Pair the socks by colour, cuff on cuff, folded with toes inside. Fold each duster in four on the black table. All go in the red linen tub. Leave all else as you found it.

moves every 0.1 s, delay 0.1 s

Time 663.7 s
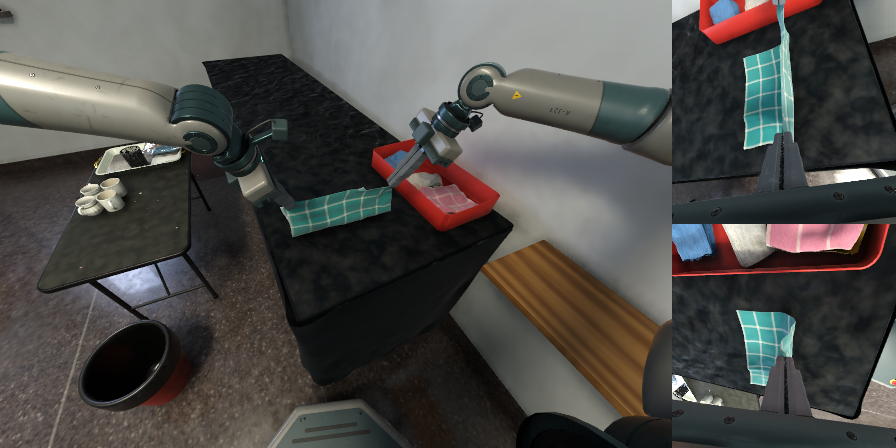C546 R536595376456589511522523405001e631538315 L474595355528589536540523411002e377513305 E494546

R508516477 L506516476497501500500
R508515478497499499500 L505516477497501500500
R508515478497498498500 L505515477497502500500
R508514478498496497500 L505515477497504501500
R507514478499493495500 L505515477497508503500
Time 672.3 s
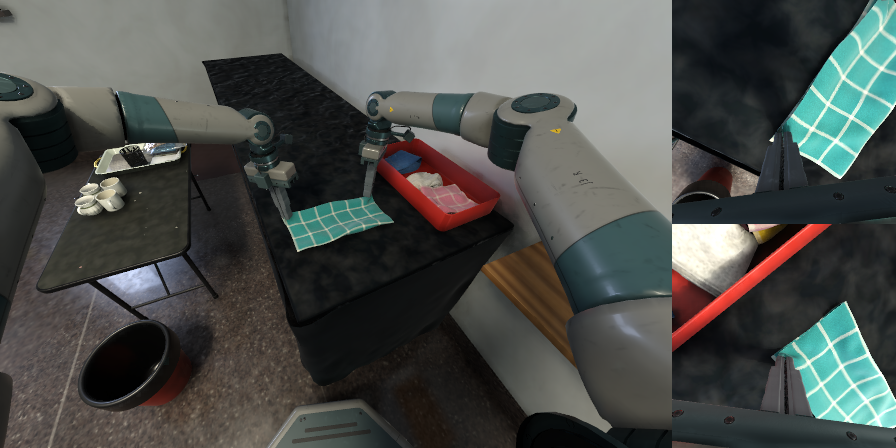C546 R526626403493599486464484408001e578544343 L464626379515599495590485459002e398532324 E494546

hold
hold
R501500500504500497510 L497500498500499502510
R502500502507500496515 L495500499501499504514
R502500503509500496500e503490499 L494500500501500505500
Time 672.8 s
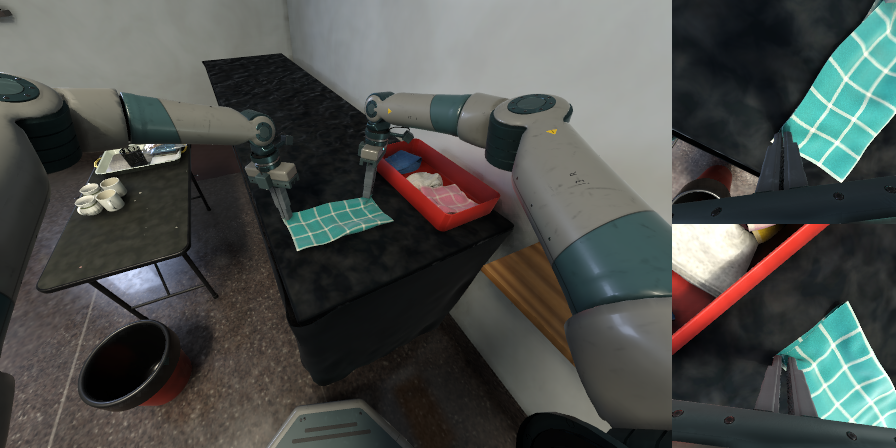C546 R526627404494599487462485409009e577545343 L464627379514599495591485460002e399532324 E494546

R502500504510500496507 L495499501502500506508
R502500505510500496500 L494500501502500506500
R503500505510500496500 L493500502503500506500
R503500506 L492500502
R504499508 L490500503
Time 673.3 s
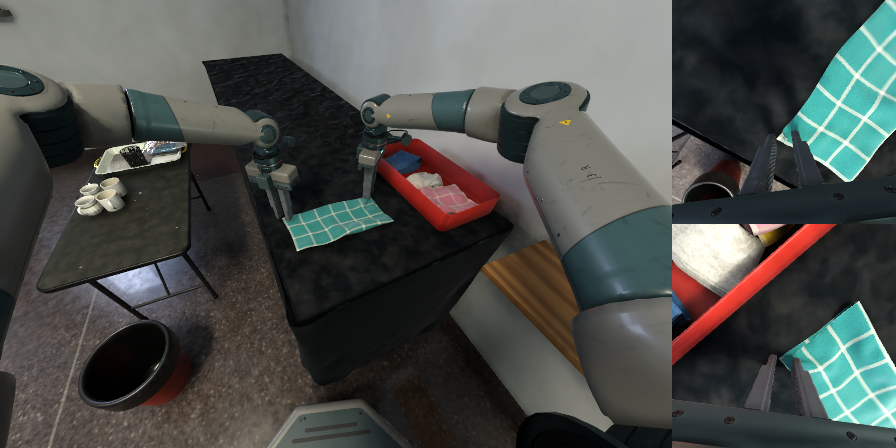C546 R527628406500600500461500408023e580540342 L461628380506600497592494460024e401531324 E494546

R505500510 L488500504
R505500512 L486500505e497502499
R506500513 L485500505
R506499514 L486499505
R505499512501500500500 L488499504
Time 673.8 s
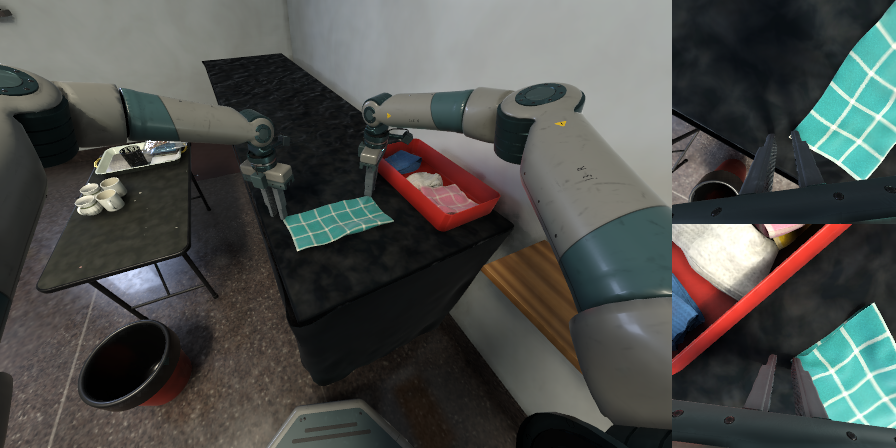C546 R529628411501600502461502408023e579541342 L456628382505600498592495460024e400530324 E494546

R504498509 L491499503
R502492504 L494493502
R502483502 L497484500
R500471500 L499471500
R500461499 L499461499
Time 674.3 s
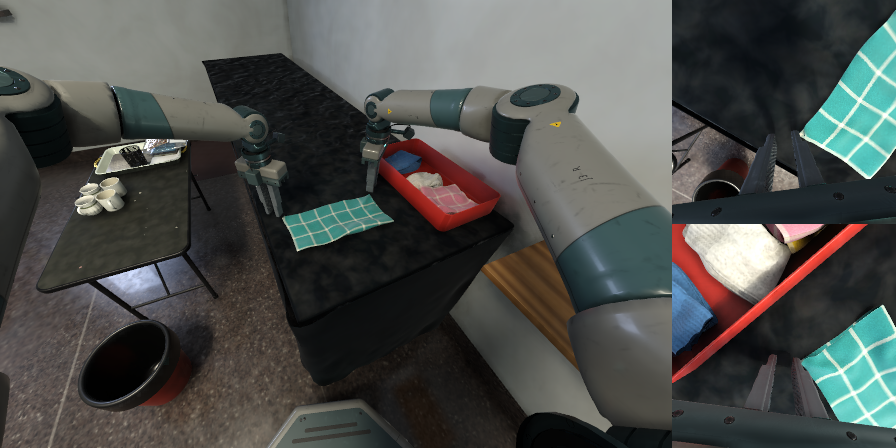C546 R530626414501600503461503408023e577541343 L453626383505600498592495460024e398530323 E494546

R500456498 L500456499e501480495
R500457498 L500457498e502479495
R500463498500503500500 L499464497500503500500e502483496
R500470498499506500503 L498470495500506501503
R499475498499508500500 L494474491500509501500
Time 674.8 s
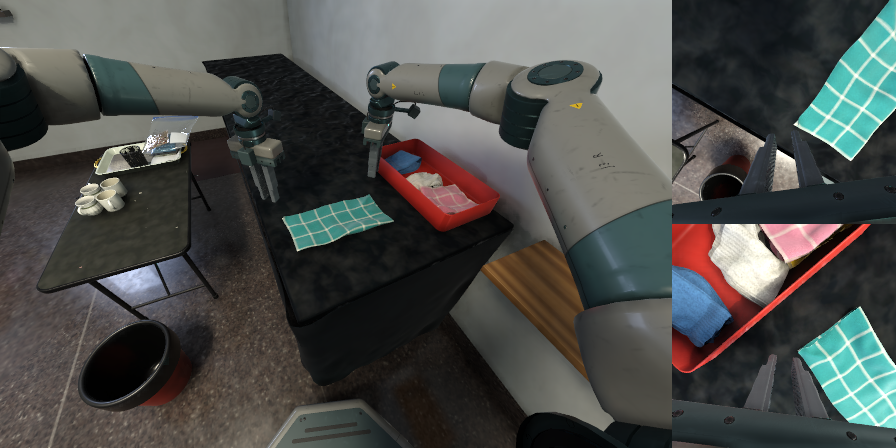C546 R530611414501600503460503408023e578534342 L453611383505600498591495459024e397522321 E494546

R499477496499509500500 L492476487500510501504
R498478495500509500500 L488478482500511501500
R498478494500510500500 L485478478501511501500
R498479494500510500500 L481480473501511501500
R498481493499510500503 L478481469501511501500e473487479
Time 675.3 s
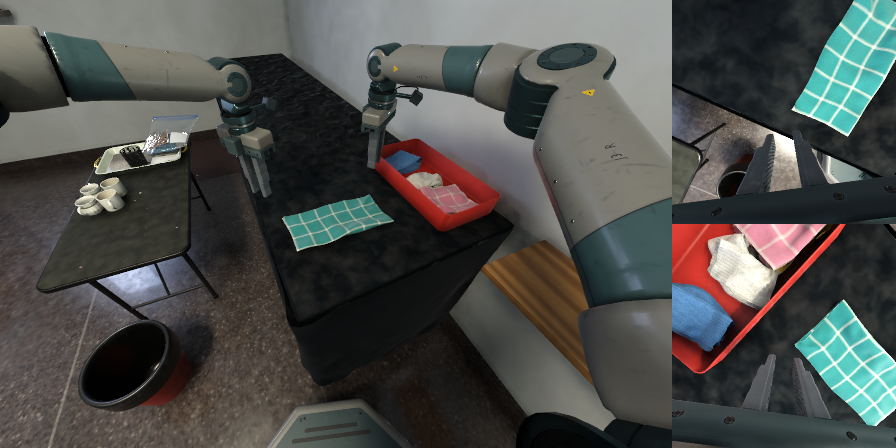C546 R529602413501600502449502414026e577529341 L449602377503600499585497447028e393517317 E494546

R497482492499509500500 L476482465500511501500e471487476
R496483491499509501500 L474483461500511501503
R496484491500509501500 L471485457500511501500
R496486490500509501500 L469486454500510501500
R496488490500509500500 L466489450500510501500
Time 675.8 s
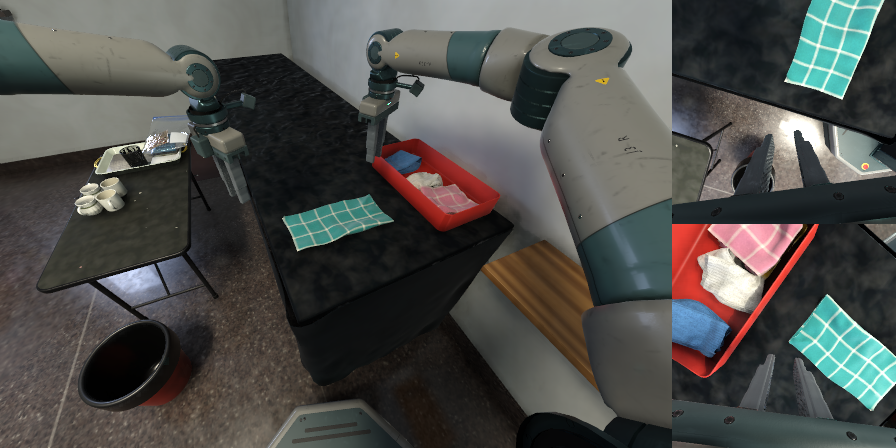C546 R528596411501600501440501420029e577525340 L441596365502600500577498436031e380511306 E494546

R496490489499509500504 L464490447500510501503e459497460
R496493489499509500500 L462493444500511501500e459500457
R496495489499509501500 L463495446500511501500
R497497491499507501500 L473497459
L485498475
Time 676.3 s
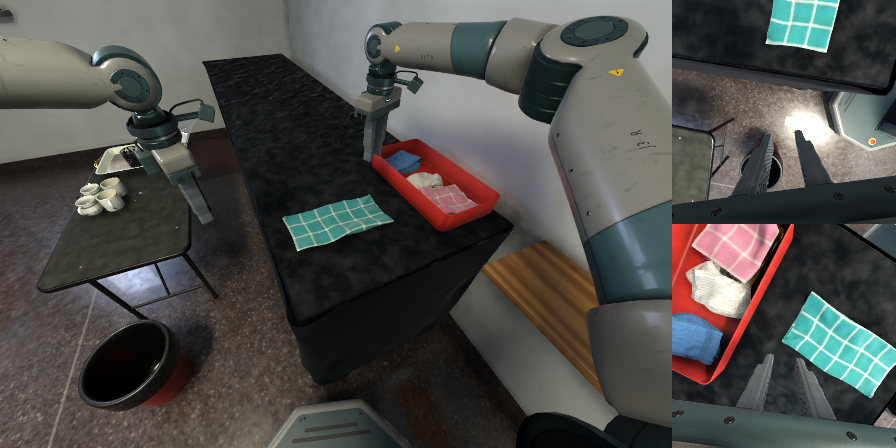C546 R527593407500600500431501428033e579522339 L427593346501600501567500426034e363511290 E494546

R500499497500502500500
hold
hold
R501498499
hold
